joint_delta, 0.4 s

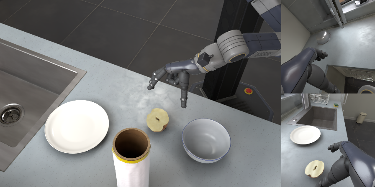R joints -23 55 82 113 -81 -69 75, 290 -537 112, 29 -41 -86, -83 -55 -1, 96, tips 15 -12 123, 24 105 124, 6 106 125, -10 40 67, -22 39 60. L joints 12 107 -67 104 71 -98 82, 418 -53 314, 5 -11 -99, -98 17 -7, 96, tips 15 12 123, 21 -106 124, 4 -106 125, -13 -107 122, -28 -104 102. Torso joints 552. Camera 805 -799 822, -60 21 -78, 32 95 0

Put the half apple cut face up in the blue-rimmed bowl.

R509493509481507505521500t500500500i500500500m499500500r500500500l500500500
